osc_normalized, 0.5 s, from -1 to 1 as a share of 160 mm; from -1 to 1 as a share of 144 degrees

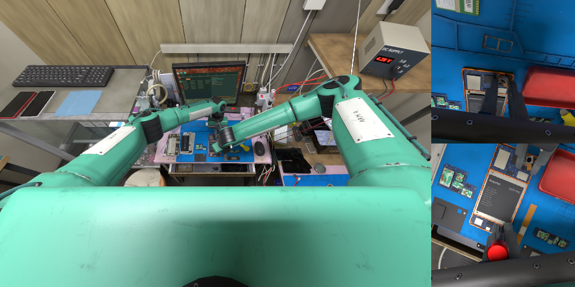R 489 -23 55, 22 15 -96, 54 -84 -1, 6. L 604 -18 22, -27 -4 -96, 0 -100 4, 15. Base. Head 0 60. Camera 122 -1 765, 50 0 -87, 0 -100 0

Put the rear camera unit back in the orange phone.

[0.000, 0.000, 0.000, 0.000, 0.000, 0.000, 1.00, -0.003, 0.003, 0.015, 0.015, -0.003, -0.003, 1.00, 0.000, 0.000, 0.000, 0.000, 0.000]
